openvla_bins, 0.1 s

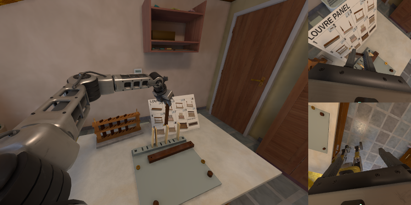R 347 161 61, 0 91 42, 78 27 -57, 110. L 86 5 652, 38 55 74, 74 29 -60, 24. Base. Head 39 25. Camera 583, 0 -91 -42

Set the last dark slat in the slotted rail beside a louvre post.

128 128 128 128 128 128 255 121 122 132 128 115 122 39 128 128 128 128 128
